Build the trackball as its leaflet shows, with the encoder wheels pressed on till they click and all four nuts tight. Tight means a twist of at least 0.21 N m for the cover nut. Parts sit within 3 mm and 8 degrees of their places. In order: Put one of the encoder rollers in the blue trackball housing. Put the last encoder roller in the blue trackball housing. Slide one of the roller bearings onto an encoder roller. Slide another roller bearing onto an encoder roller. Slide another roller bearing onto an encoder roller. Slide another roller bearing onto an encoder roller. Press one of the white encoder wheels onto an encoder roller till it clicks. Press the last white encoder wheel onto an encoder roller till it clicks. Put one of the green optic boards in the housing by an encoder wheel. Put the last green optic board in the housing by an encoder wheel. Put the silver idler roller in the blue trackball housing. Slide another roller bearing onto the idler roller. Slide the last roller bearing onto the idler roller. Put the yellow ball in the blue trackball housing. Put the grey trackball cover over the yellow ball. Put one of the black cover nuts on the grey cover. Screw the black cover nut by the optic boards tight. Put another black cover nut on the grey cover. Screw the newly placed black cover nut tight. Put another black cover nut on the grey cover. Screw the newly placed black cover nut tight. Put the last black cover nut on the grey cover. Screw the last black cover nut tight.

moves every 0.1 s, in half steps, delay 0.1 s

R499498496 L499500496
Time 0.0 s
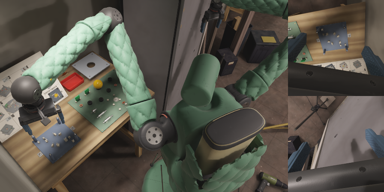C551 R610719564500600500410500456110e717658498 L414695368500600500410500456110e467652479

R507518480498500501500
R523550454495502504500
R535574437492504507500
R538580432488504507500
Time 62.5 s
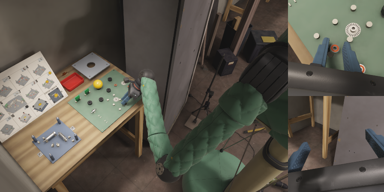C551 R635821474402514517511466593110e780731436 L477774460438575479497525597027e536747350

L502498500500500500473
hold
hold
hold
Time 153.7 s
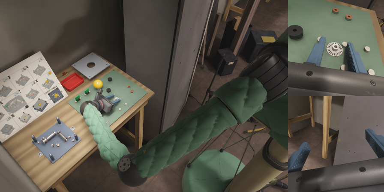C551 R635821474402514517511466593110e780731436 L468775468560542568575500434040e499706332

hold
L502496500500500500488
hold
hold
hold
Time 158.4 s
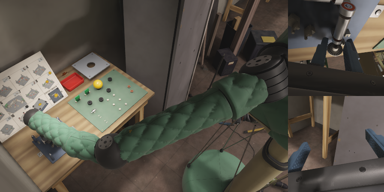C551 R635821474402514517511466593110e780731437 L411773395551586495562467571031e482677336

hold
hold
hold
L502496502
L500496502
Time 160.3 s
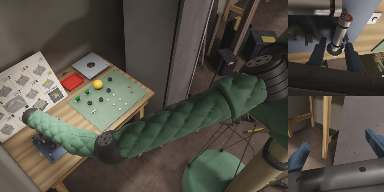C551 R635821474402514517511466593110e780731437 L409773397551586495562467571037e482678340

L498476498
L498472500
L498468502502502502540
L496454502510520507540
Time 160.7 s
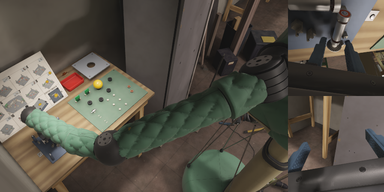C551 R635821474402514517511466593110e780731436 L408769397551586495563467571037e481676339

L496442502521540515540
L498440504527550518540
L500450506525552517522
L498466506523554517500e506474472
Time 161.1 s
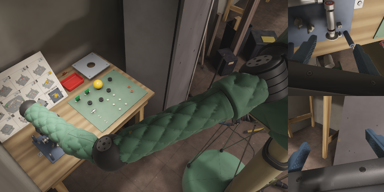C551 R635821474402514517511466593110e780731436 L407759397540591495583466544084e483669329

L498480508523554519500e503478476
L496490506521554519500
L498496506517554519500
L498500506515556519500
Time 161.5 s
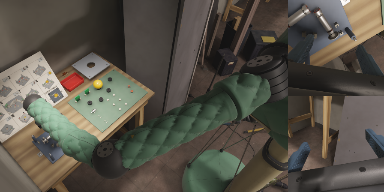C551 R635821474402514517511466593110e780731437 L406755399528596496596473507084e484665324

L498504506513556519500
L498516504511556519500
L496526506511558519500
L496540508509558519500
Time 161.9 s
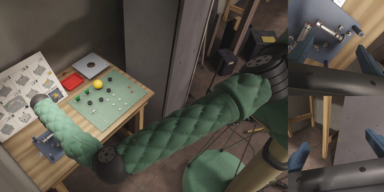C551 R635821474402514517511466593110e780731437 L405758400513599497593487465084e486663319

L498548506505552518500
L500530504503532512500
hold
hold
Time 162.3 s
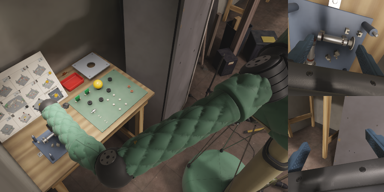C551 R635821474402514517511466593110e780731437 L404767401500600499576499435084e487665318

hold
L504518500
L504540500e495518518
L504534500
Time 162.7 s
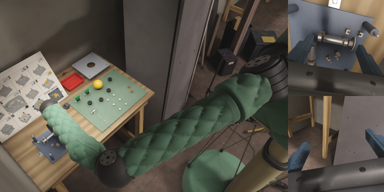C551 R635821474402514517511466593110e780731437 L404768401500600500575500434084e487666318

L500512500
hold
hold
L504494500500500500460
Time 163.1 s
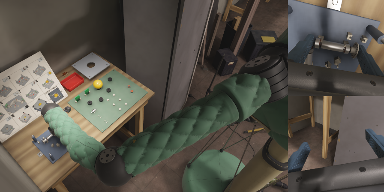C551 R635821474402514517511466593110e780731437 L404773401500600500575500434084e486667320

L502496500500500500460
L502496500500500500460
L502496500500500500460
L504496500500500500460
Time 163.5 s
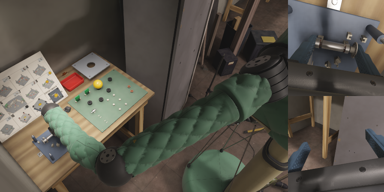C551 R635821474402514517511466593110e780731437 L404773401500600500575500434074e486668320

L504496500500500500460
L504496500500500500460
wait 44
L502496500
L500496502
L498496504
hold
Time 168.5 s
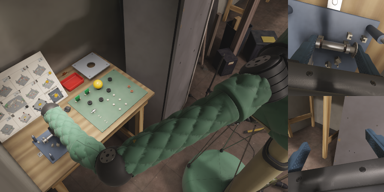C551 R635821474402514517511466593110e780731437 L404773401500600500575499434074e486668321

hold
L498496502
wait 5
L500496502
hold
L502496500
L504496500500500502510
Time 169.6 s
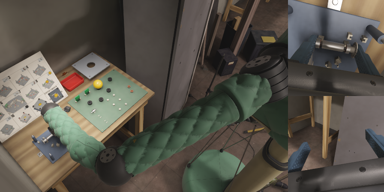C551 R635821474402514517511466593110e780731437 L404773401501600500575499434074e486668321

hold
hold
hold
L504492498
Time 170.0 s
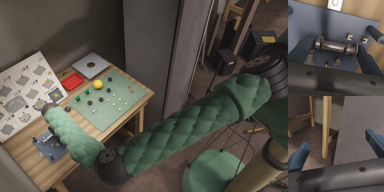C551 R635821474402514517511466593110e780731437 L404773402500600500575500434084e486668320

L502472498
L502448500
L502432500
L504432508
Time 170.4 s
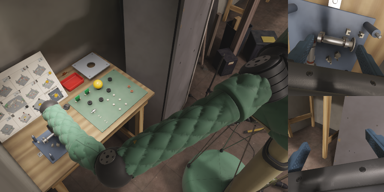C551 R635821474402514517511466593110e780731437 L404765401500600500575500434084e487664317

L509454544504500496500
L513478585508500494460
L516496607508500494460
L515496607508500494460e480528563
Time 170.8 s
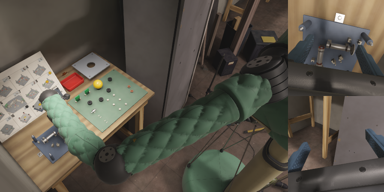C551 R635821474402514517511466593110e780731436 L406759413503600503575500434075e485665321

L516494605508500494460
L516492603508500494470
L518494605508500494500
L516494601508500494500
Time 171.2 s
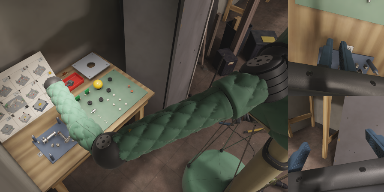C551 R635821474402514517511466593110e780731436 L409759438509599509575499434014e481673338

L516494605510500493500
L514498599508500496500
L513514581506500496500
L511530553504500498500e497522552
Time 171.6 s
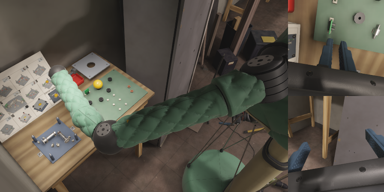C551 R635821474402514517511466593110e780731436 L411760459513598514575500434014e479679353

L508522526
L504504508
hold
hold
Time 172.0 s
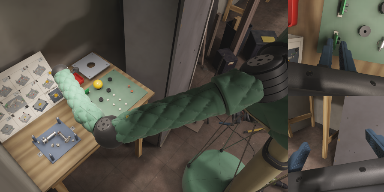C551 R635821474402514517511466593110e780731436 L412763463513598515575500434014e479680356

L502510500500502500500
L500522502
L500520502500502500500
L502506502
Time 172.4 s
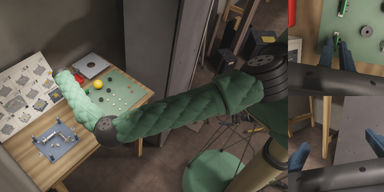C551 R635821474402514517511466593110e780731436 L412767463514598515574500433014e479682358

L504500500
hold
hold
hold
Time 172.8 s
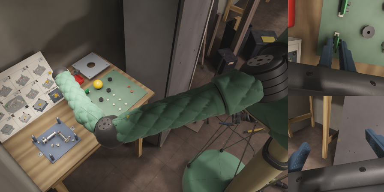C551 R635821474402514517511466593110e780731436 L412768463514598515574500433014e479682357

hold
L502498500500500500486
hold
hold
hold
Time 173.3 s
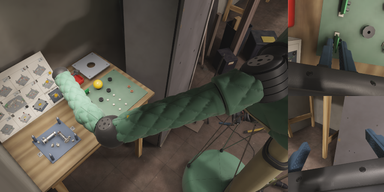C551 R635821474402514517511466593110e780731436 L412768463514598515574500433002e479682358

hold
hold
L504486500
L504468500
L502456500
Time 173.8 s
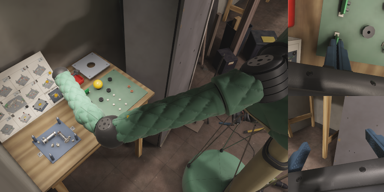C551 R635821474402514517511466593110e780731436 L412767463514598515574500433002e479682357

L502452500
L501452482
L495450448
L489456419
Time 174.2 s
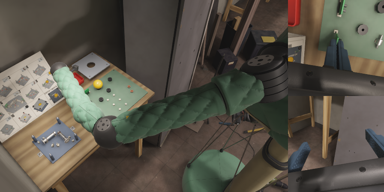C551 R635821474402514516511466593110e780731436 L411757460514598515574500433002e478677351

L484464401e508466431
L482476397
L476484399
L470492400500498500500
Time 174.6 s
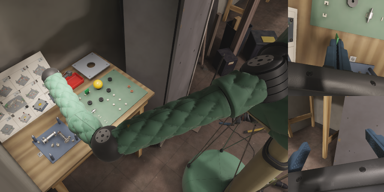C551 R635821474402514517511466593110e780731436 L407751439514598515574500433002e481670336

L462494406
L454496407
L448496409
L441500411e498496500
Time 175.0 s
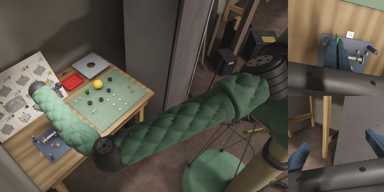C551 R635821474402514517511466593110e780731437 L398751419514598516575500434002e483668329

L435508420e493500516
L440510435
L453510453
L462512466
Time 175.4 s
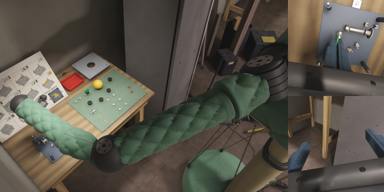C551 R635821474402514517511466593110e780731437 L386753404514598516575500434002e482668330

L466512470
L472522474
L481538483
L491538490
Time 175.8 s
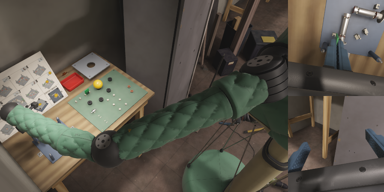C551 R635821474402514516511466593110e780731437 L378757397514598516575500434002e481670336

L498518496
hold
L504494500500498500500
hold
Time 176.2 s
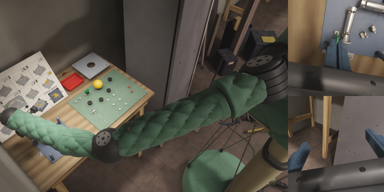C551 R635821474402514517511466593110e780731437 L376763396514598516575500434002e480673339

hold
L504498502492502508500
L506498506485502515500
L506498506487502511500
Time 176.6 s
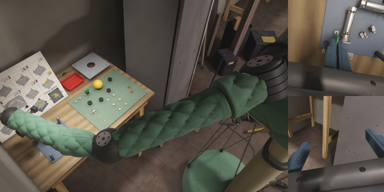C551 R635821474402514517511466593110e780731437 L376763396510599512575500434002e481672337

L504500502
L504504500
hold
L504500500
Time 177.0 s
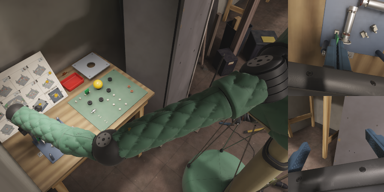C551 R635821474402514517511466593110e780731437 L377764397507599508575500433002e481673338

L506496498
L506496498
L506496498
L508496500500500500500
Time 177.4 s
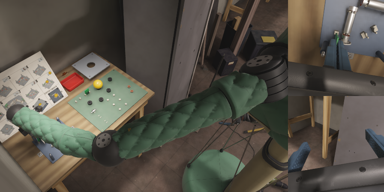C551 R635821474402514517511466593110e780731436 L377765397507599508575500433002e481673337

hold
L506496502
hold
L506498502502500496500
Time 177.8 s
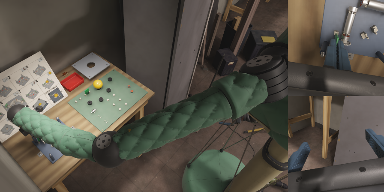C551 R635821474402514517511466593110e780731437 L377765397506599508575501433002e481673336

L506500500506500494500
L504500500508500492500
L504502500508500492500
hold
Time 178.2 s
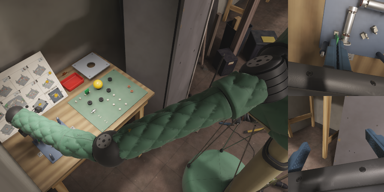C551 R635821474402514517511466593110e780731437 L377765396510599512575501434002e481674338

hold
hold
L506498502502500498500
L504502502502500496500
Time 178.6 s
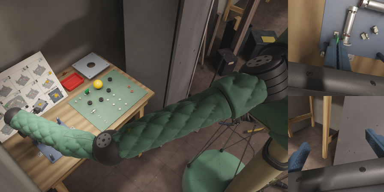C551 R635821474402514517511466593110e780731437 L377765396511599513575501434002e481674338

L504506502502500496500
L502506502504500496500
L502504500
L502502500502498498511
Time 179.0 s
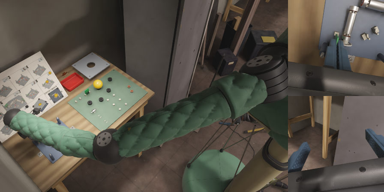C551 R635821474402514517511466593110e780731437 L376767396513598515575500434002e481676341

hold
hold
hold
L504492500
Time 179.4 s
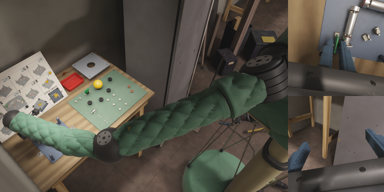C551 R635821474402514517511466593110e780731437 L376768396514598516576500435013e481676341

L504474500
L506456506502500500500e496480494
L522450535504500498500
L542456566504500498500
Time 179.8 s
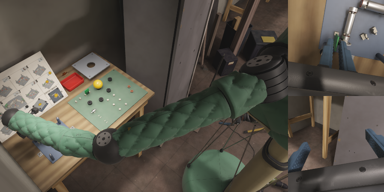C551 R635821474402514517511466593110e780731436 L377762397514598516576500435013e480672338

L553462585504500496500
L555464587504500496500
L555472589506500496500
L555482589506500496500e495506516
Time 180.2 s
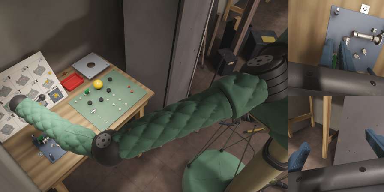C551 R635821474402514517511466593110e780731437 L386756413516597519576500435013e481671337

L555488589506500494500e493508524
L556492591506500494500
L555494589506500496500
L555494589506500496500
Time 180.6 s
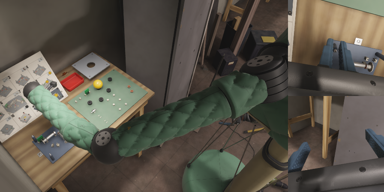C551 R635821474402514517511466593110e780731436 L399754434520595523576500435013e480674341

L555494589506500496500
L558498593506502496500
L558504591506502496500e495520544
L555508589506500496500e497520544
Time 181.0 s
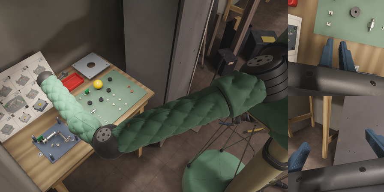C551 R635821474402514517511466593110e780731436 L410754453523594526575500434013e479678347

L555512587506500496500e499524546
L551516583506500496500
L540530566
L531540544504500498500
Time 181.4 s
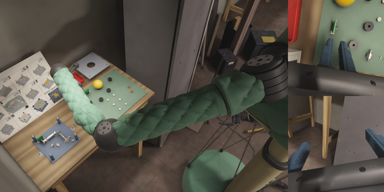C551 R635821474402514517511466593110e780731436 L421758472526592530575500434013e479683357

L515528519
hold
hold
hold
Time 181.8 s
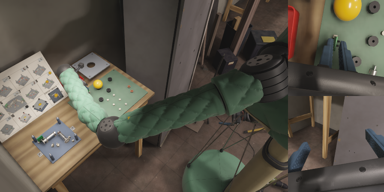C551 R635821474402514517511466593110e780731436 L423764476527591531575500434013e480685358

L502510502
L502524502
L502520502
L500504500500498502500
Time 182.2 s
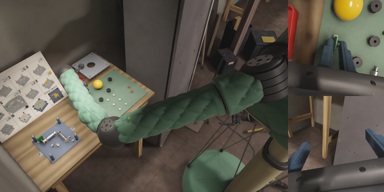C551 R635821474402514517511466593110e780731436 L423767476527591531575500434013e481687360

L502498500
L504498500
hold
hold
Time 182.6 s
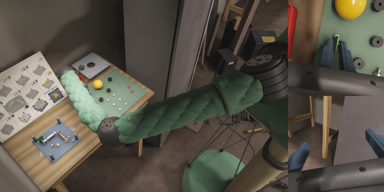C551 R635821474402514517511466593110e780731436 L423768476526591531576501435013e481687359

hold
L502496500500500500487
hold
hold
hold
